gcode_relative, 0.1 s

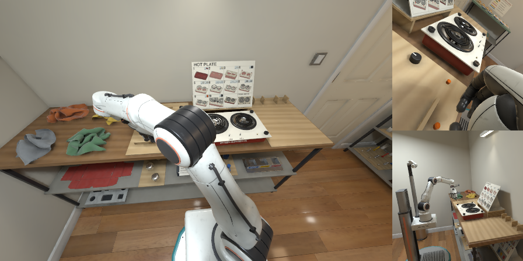R 501 317 82, 0 -1 -100, 3 -100 1, 9, tips 24 45 154, 25 89 157, 9 62 106, -14 57 94, -30 56 84. Base. Head -5 45. Camera 22 151 621, 70 -6 -71, -9 -100 0

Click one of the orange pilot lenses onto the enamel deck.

G91 G1 X-0.1 Y2.8 Z-10.0 A-0.5 B-0.3 C-0.3 S9.1
